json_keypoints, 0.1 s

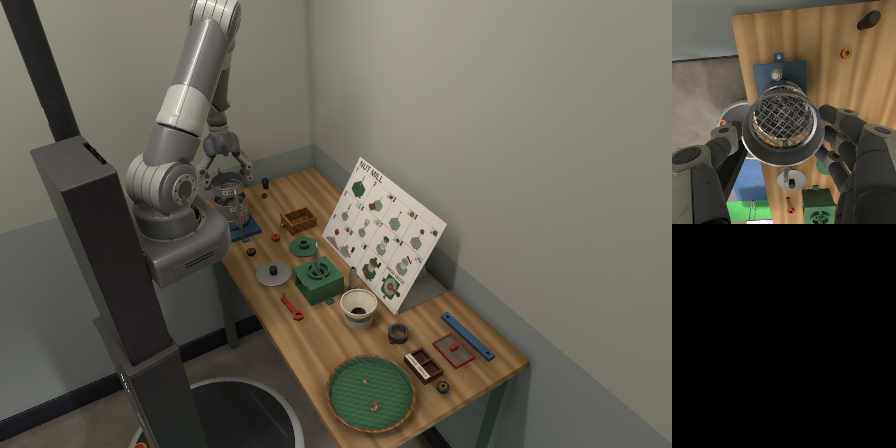R 391 367 984, 0 0 -100, 95 -30 1, 105, tips 0 -66 176, 30 53 178, 0 62 178, -30 54 178. Camera -253 -948 1863, 52 61 -60, 76 -65 -1
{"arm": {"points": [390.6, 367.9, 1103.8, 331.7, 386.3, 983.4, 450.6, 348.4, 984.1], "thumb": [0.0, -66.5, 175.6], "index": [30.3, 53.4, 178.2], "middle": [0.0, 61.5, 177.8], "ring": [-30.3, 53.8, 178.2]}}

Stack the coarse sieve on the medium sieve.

{"arm": {"points": [389.4, 367.7, 1089.6, 337.4, 384.0, 969.4, 442.2, 350.9, 969.8], "thumb": [0.0, -53.3, 176.1], "index": [30.3, 47.2, 178.1], "middle": [0.0, 50.3, 177.9], "ring": [-30.3, 46.8, 178.0]}}
